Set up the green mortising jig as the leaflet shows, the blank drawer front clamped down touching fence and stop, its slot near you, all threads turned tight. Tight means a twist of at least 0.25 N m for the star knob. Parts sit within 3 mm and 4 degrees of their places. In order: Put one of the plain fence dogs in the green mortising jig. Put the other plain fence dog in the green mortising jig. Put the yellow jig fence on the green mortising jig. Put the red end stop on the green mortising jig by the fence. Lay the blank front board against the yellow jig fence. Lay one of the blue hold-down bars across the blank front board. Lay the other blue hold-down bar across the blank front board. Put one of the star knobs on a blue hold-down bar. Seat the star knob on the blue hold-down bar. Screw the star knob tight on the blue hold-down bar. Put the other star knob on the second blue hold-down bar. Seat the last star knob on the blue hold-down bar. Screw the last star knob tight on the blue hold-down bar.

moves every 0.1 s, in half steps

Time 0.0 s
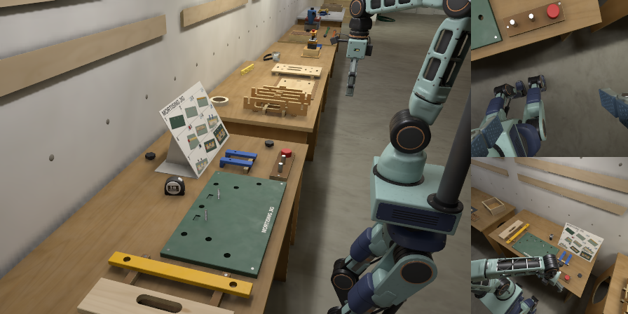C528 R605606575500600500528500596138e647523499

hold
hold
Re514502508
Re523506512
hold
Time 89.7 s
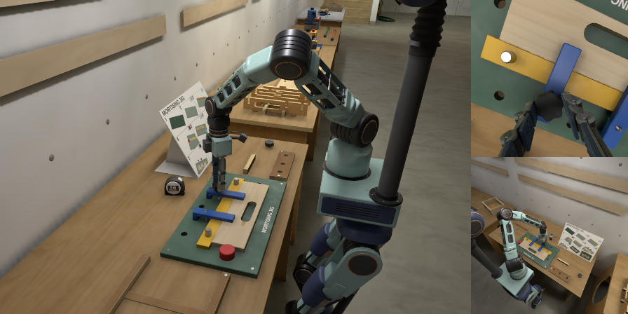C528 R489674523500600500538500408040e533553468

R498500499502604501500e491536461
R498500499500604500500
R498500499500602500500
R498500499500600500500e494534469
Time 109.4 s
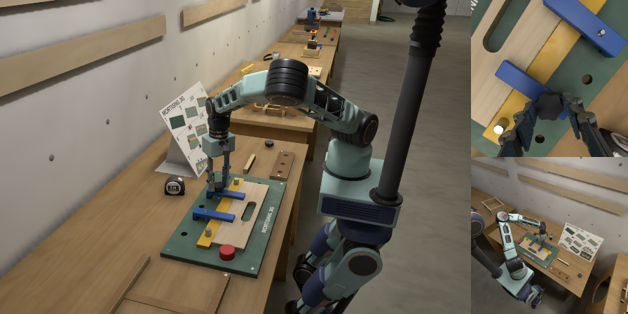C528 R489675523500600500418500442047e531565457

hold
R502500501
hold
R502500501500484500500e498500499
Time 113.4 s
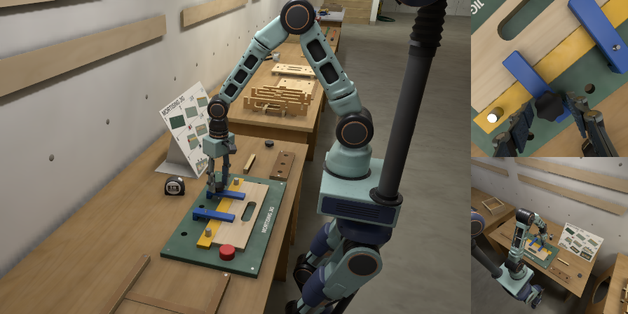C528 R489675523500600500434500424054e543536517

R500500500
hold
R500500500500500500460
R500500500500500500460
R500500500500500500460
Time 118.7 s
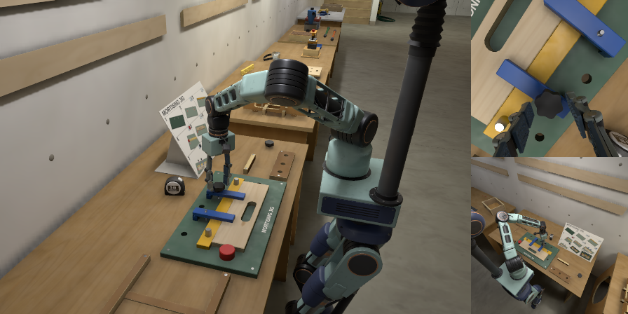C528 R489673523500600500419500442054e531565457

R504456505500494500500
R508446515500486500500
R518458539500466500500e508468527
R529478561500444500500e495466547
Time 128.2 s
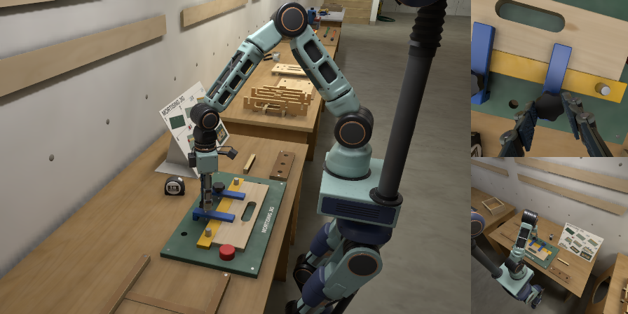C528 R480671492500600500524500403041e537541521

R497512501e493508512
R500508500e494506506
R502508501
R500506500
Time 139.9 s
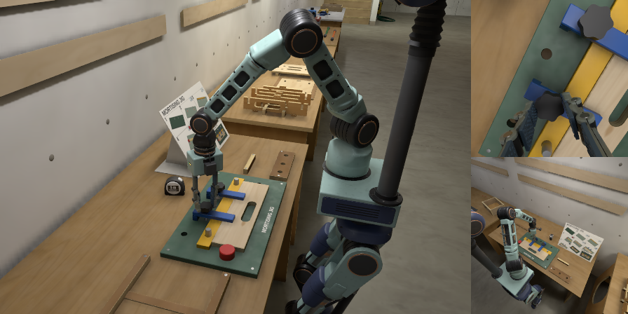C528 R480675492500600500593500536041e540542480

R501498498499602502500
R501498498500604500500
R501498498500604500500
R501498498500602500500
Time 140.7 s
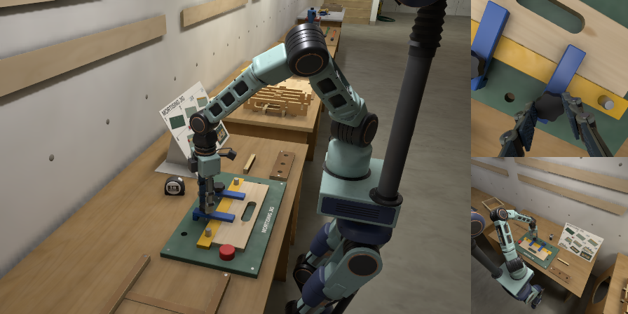C528 R480675492500600500536500407041e542549463

R498498499500580500500
R498498499499558502500
R498498499499530502500
hold
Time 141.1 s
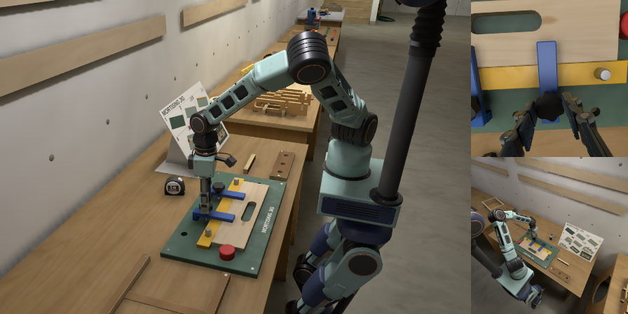C528 R480675492499600500493500400041e542552459

hold
R498498499500500500513
hold
hold
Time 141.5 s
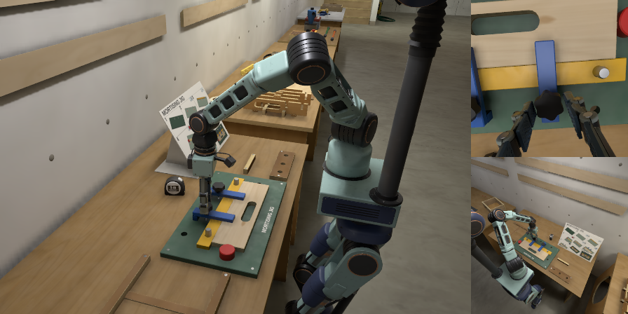C528 R480674492499600500492500400052e542552459

hold
R501500503500494500500
R502500501500472500500
R502500501500446500500
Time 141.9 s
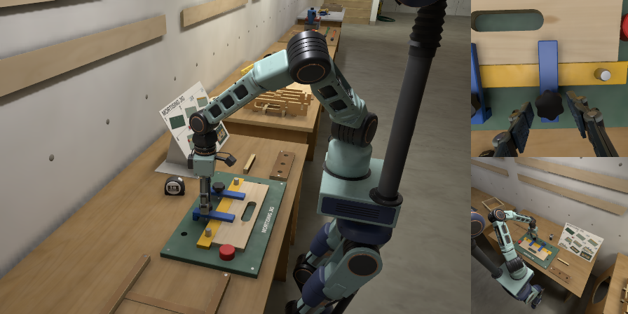C528 R480674492499600500501500400054e542551460

R500500500500422500500
R500502500500406500500e497482530
R500500500500398500500
R500500500500396500500
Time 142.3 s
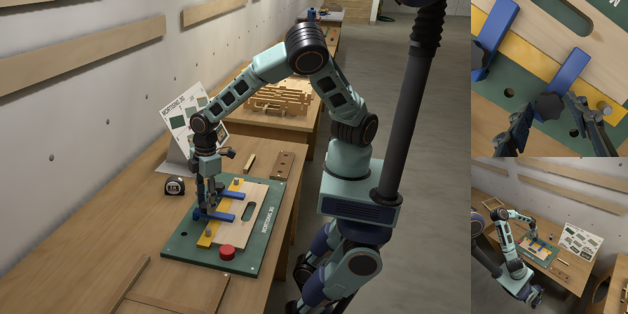C528 R480675492499600500563500422054e542547467

R500500500500398500500
R500500500502396501500
R500500500500398500500
R502500501500398500500
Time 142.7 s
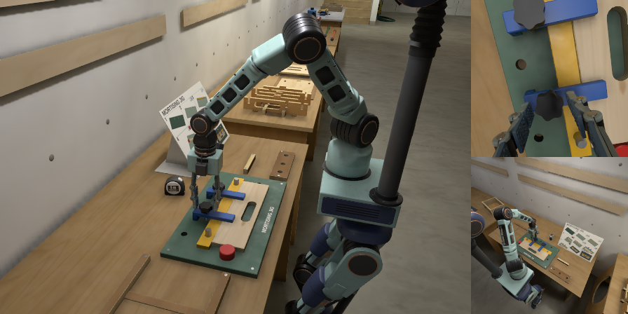C528 R480675492499600500598501480054e541543475

R499500502500396500500
R500500500500396500500
R500500500500398500500
R500500500500396500500
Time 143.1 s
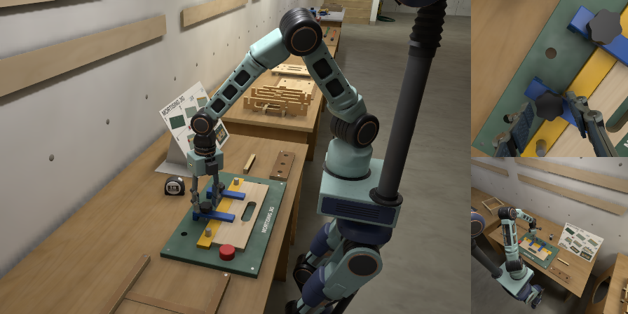C528 R480675492499600499578501562054e540541483

R502500501500396500500e498494526
R500498500500398500500
R501500498502398501500
R500500500502396501500
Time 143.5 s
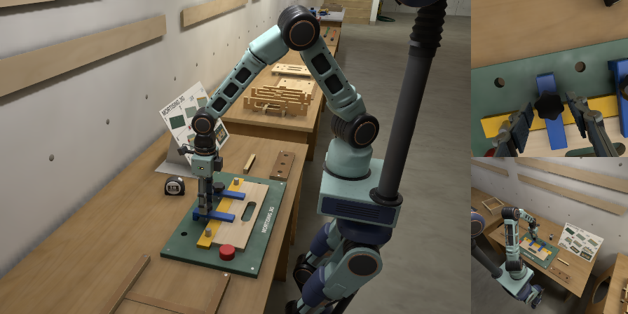C528 R480674492499600500510500599054e539540490

R500500500500398500500
R500500500500398500500
R500500500500398500500
R500500500500398500500
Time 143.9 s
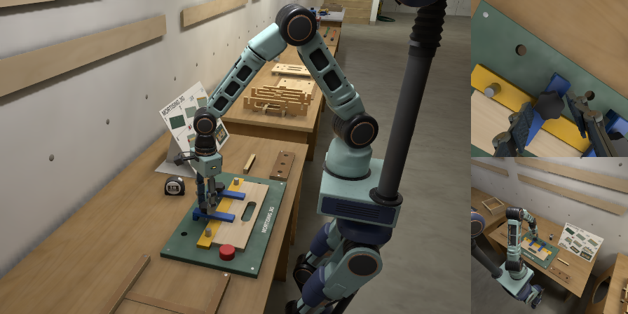C528 R480675492499600500437500578054e539539497

R500500500500398500500
R500500500500396500500
R502500501500398500500
R500500500500398500500
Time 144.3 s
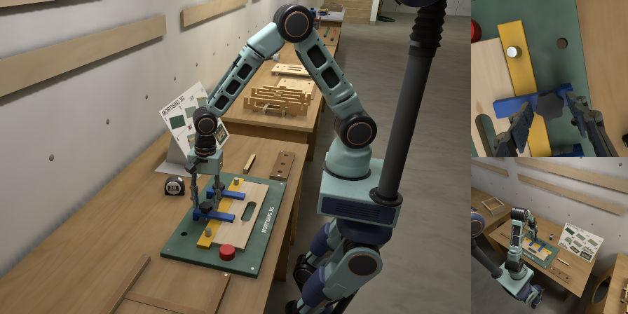C528 R480674492499600499401499511054e538539504

R500500500500398500500
R500500500500398500500e497502523
R500502500500398500500
R500502500500396500500
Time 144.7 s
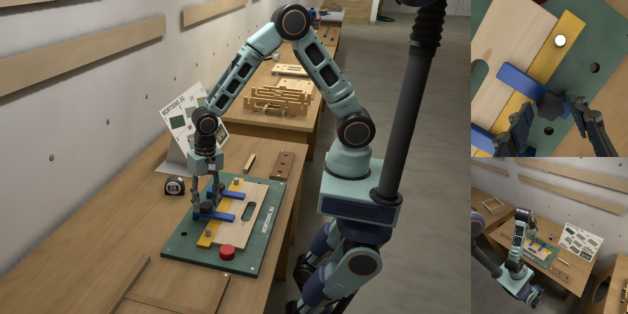C528 R480674492500600500422500438054e537540510

R500500500500398500500
R500498500499402502500
R500500500499420502500
R500502500500444500500
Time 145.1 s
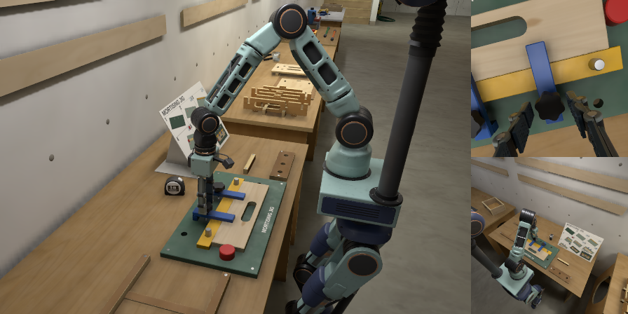C528 R480674492499600499475499403054e536541518

R500500500500470500500
R500500500
hold
hold
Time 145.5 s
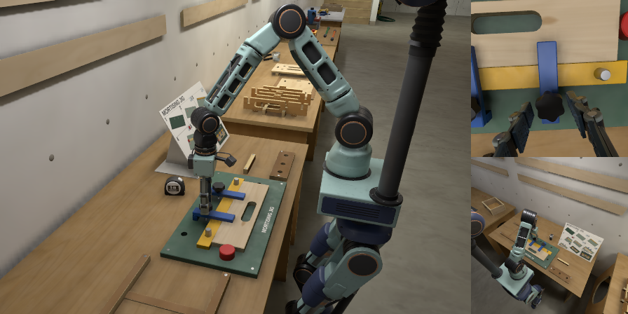C528 R480674492499600499494499400054e536542519

R500500500500500500460
R500500500500500500460
R500500500500500500460
R500500500500500500460
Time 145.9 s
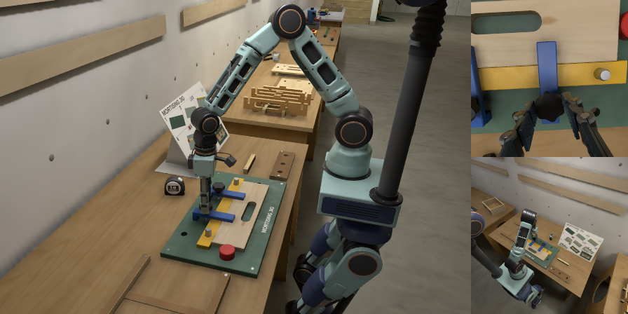C528 R480675492499600499494499400041e536542519

R500500500500504500490
R500500500500528500490
R500500500500554500490
R500500500500578500500
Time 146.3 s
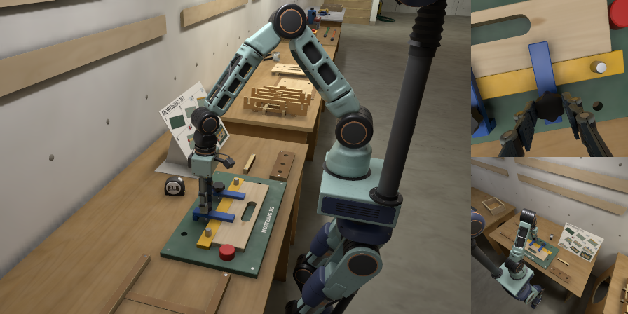C528 R480675492499600499474499403041e536541517

R500500500500596500500
R499500502500602500500
R499500502500602500500
R501500503498604499500
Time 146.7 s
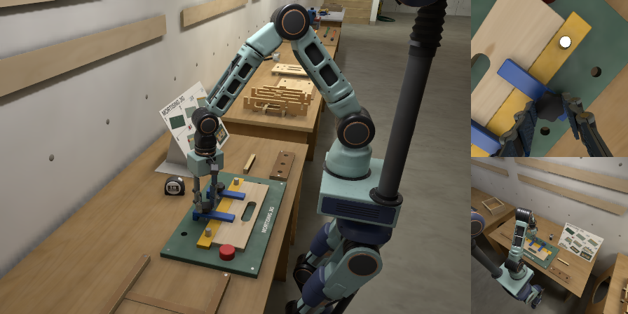C528 R480675492499600500421499439041e537540510

R501500503498604499500
R501500503500604500500
R501500503501604498500e504498459
R501500503501602498500
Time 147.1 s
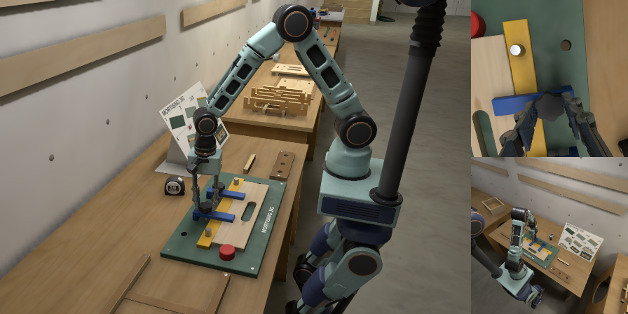C528 R480675492499600499403499523041e538539503

R501500503501602498500
R502500501501604498500
R504500502499604497500
R504500502499602497500
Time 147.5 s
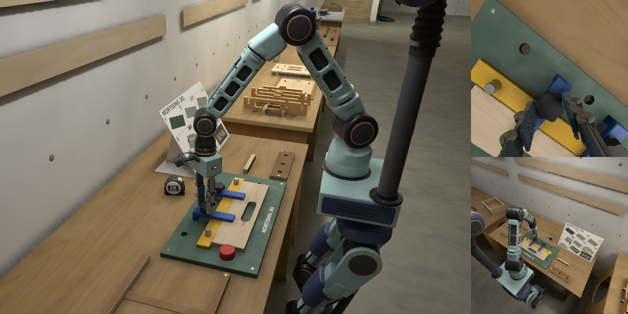C528 R480675492499600500439499579041e539539496

R504500502498604499500
R504500502498604499500
R504500502496602498500
R502500501496604498500
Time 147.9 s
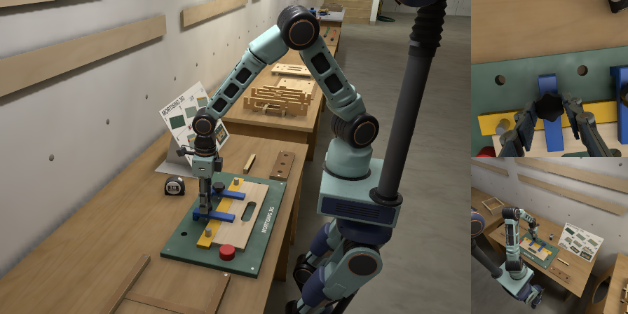C528 R480675492499600500522500597041e539540489

R503500499498602499500
R503500499498604499500e504508463
R503500499497604501500
R503500499497602501500
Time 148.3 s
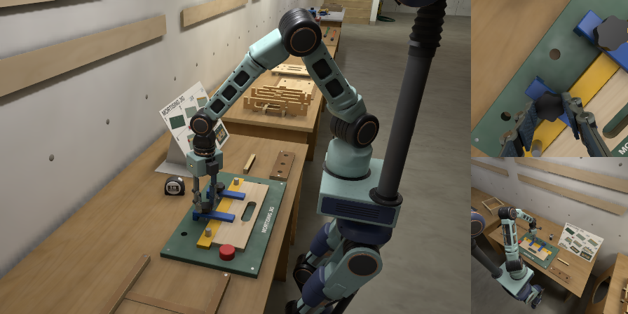C528 R480675492500600500579500562041e540542481

R503500499499604502500
R501500498499604502500
R501500498499604502500
R501498498500602500500
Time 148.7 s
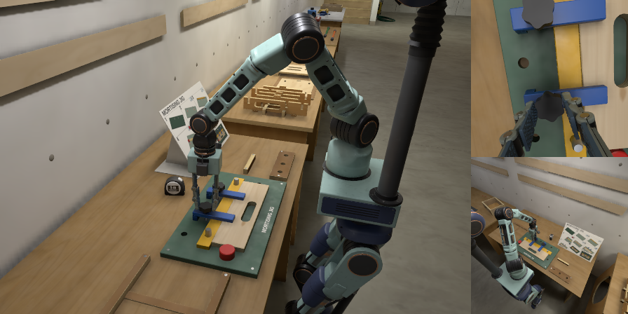C528 R480675492500600499598500478040e540544474

R501498498500602500500e505518457
R501498498500602500500
R499498497500604500500
R498498499500604500500
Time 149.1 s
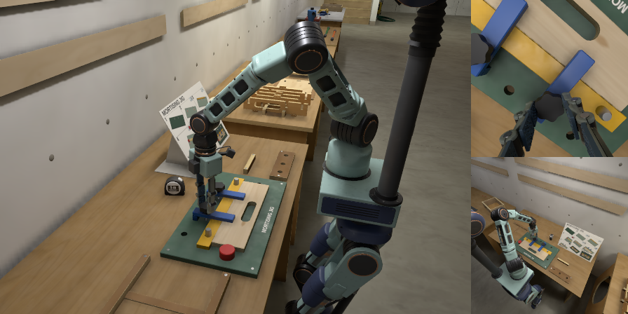C528 R480675492500600500562500421040e541548465

R498498499500598500500
R498498499500580500500
R498498499500558500500
R498498499500530500500
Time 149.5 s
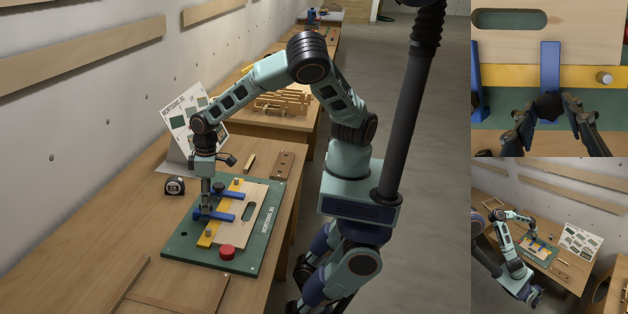C528 R480675492500600500496500400040e542552459

hold
hold
R497498501499500502513
hold
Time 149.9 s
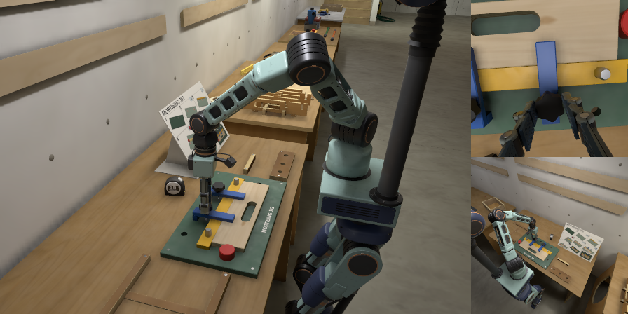C528 R480675492499600500492500400041e542552459

hold
hold
R502502501500494500500
R502500501501472498500
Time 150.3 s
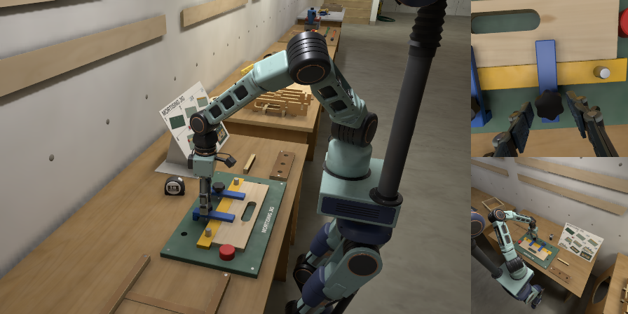C528 R480675492499600500494500400054e542552459

R500500500501446498500
R500500500500422500500e499484524
R500500500500406500500
R500500500500398500500
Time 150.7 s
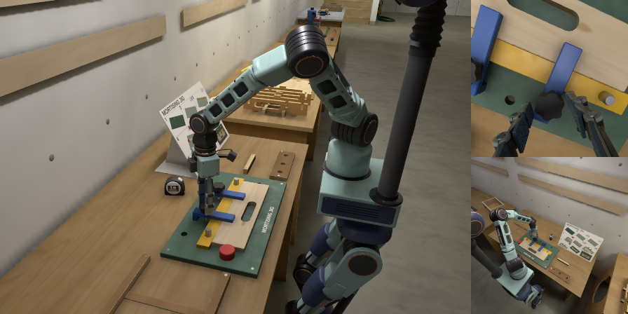C528 R480675492500600500547500412054e541548464

R500500500500398500500
R502500501500396500500
R500500500500396500500
R500500500500396500500
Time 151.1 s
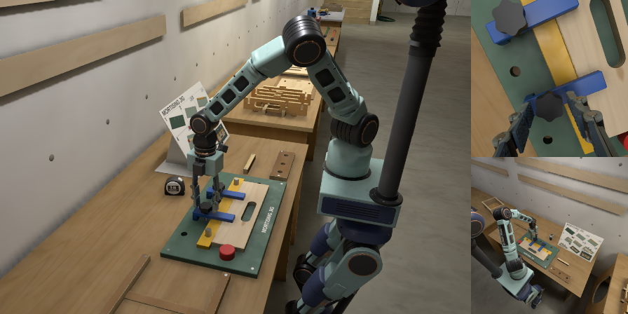C528 R480675492500600500595500470054e541544473

R500500500500396500500
R502500501500398500500
R500500500500398500500
R500500500500398500500e498492529
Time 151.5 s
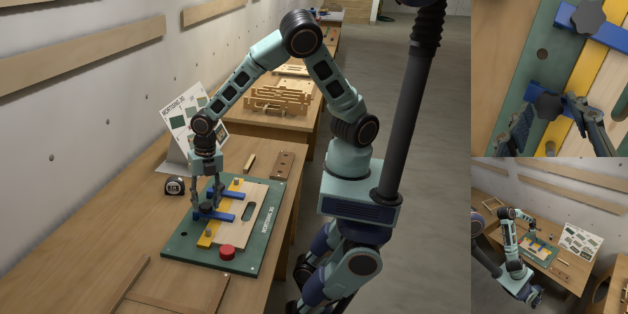C528 R480675492500600500589500546054e540542481

R500500500499396502500
R500500500500398500500
R500500500500398500500
R500500500500398500500
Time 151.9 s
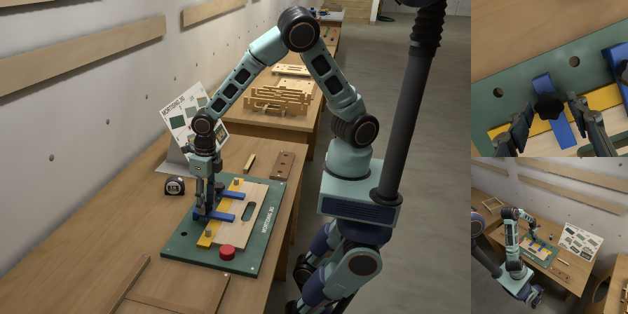C528 R480675492500600500539501592054e539540488

R500500500502398501500
R500500500502396501500
R500500500500396500500
R502500501500398500500
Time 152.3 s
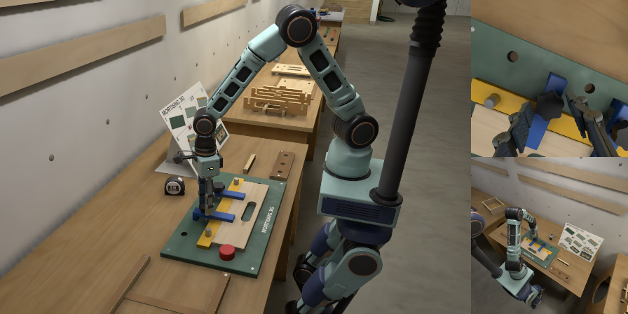C528 R480675492499600500453500588054e539539496

R500500500500398500500
R500500500500398500500e496500525
R500500500500398500500
R500500500500398500500
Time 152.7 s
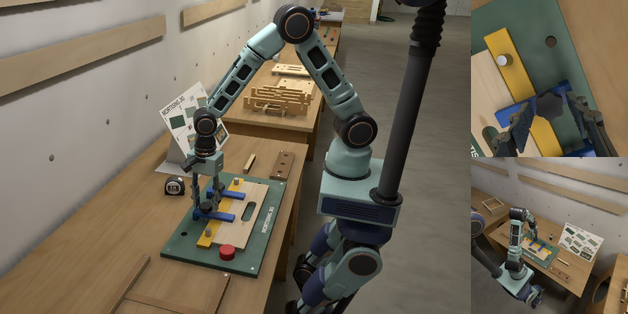C528 R480675492499600500408499540054e538539502

R502500501500396500500
R500500500500398500500
R500500500502398501500
R500500500500396500500
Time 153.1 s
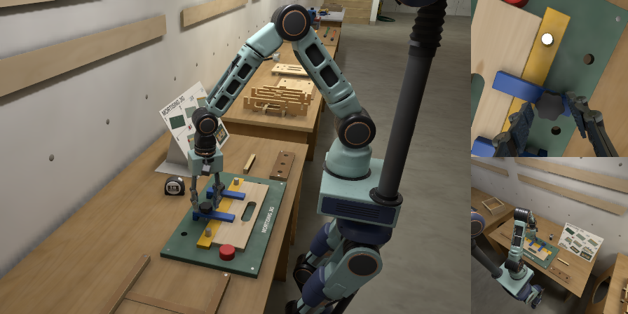C528 R480675492499600500411499454054e537540509

R500502500500398500500
R500502500500396500500
R501500498500400500500
R500500500500422500500
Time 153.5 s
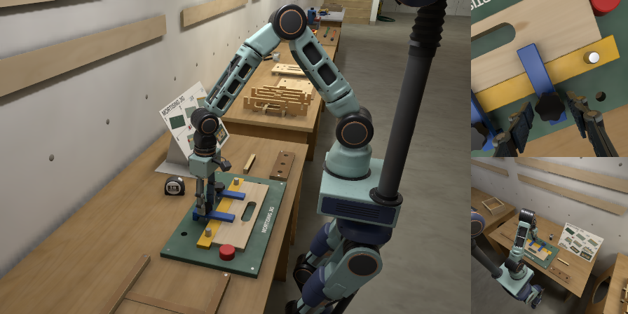C528 R480675492500600500468500405054e536541517

R500500500499444502500e500502513
R500500500499470502500
R500498500500492500500
R500500500
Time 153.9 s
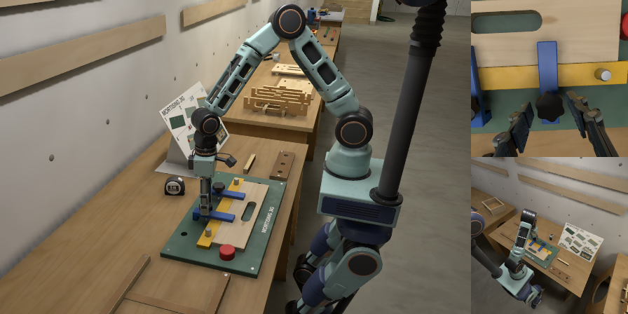C528 R480675492499600500495500400054e536542519

hold
R500500500500500500460
R500500500500500500460
R500500500500500500460
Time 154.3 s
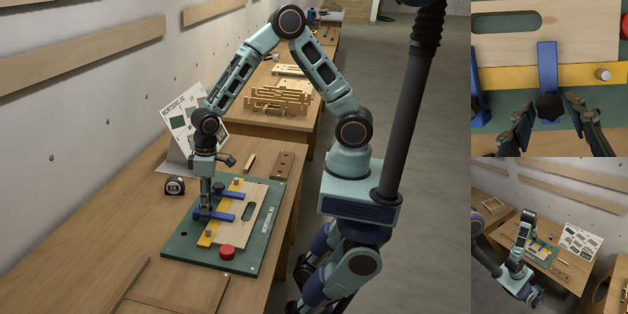C528 R480675492499600500494500400043e536542519

R500500500500500500460
R500500500500500500490
R500500500500500500490
R500500500500506500490
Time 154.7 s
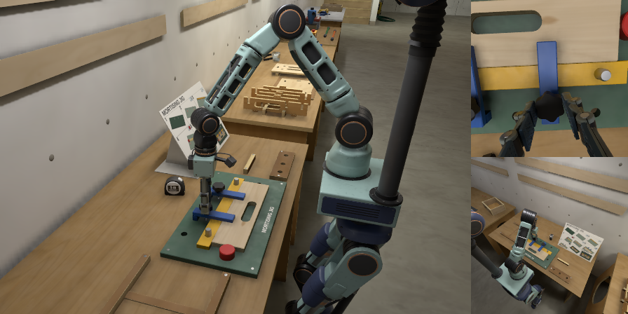C528 R480675492499600500494499400040e536542519

R500500500500528500500
R500500500500554500500
R500500500500578500500
R499500502500594500500
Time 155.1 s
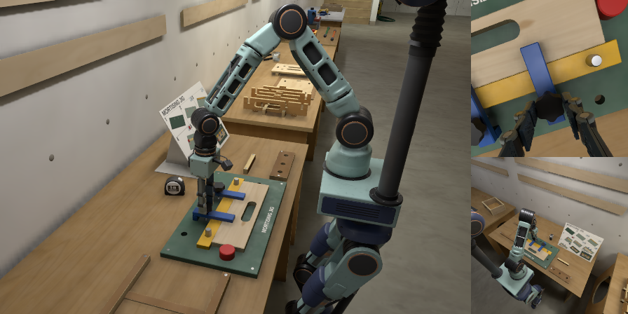C528 R480675492499600500458499409040e536541515

R499500502500602500500
R499500502500602500500
R501500503500604500500
R501500503500604500500
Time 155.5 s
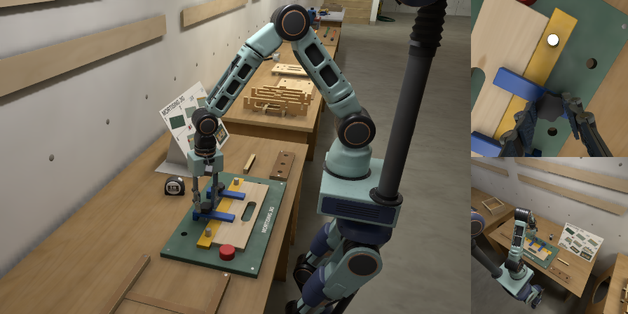C528 R480675492499600500411499455040e537540508

R501500503500604500500
R501500503500604500500
R501500503500604500500e505498464
R501500503500604500500
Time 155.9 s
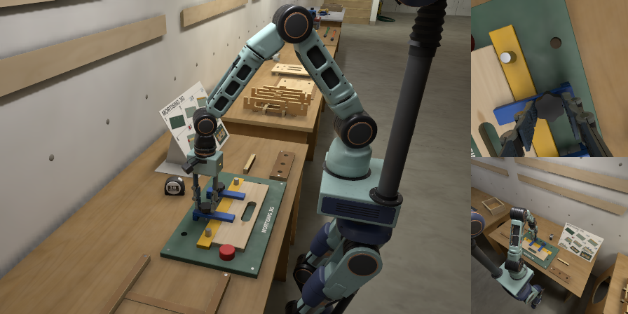C528 R480675492499600500409499541040e538539501

R503500504500604500500
R504500502498604499500
R504500502498602499500
R504500502499602497500
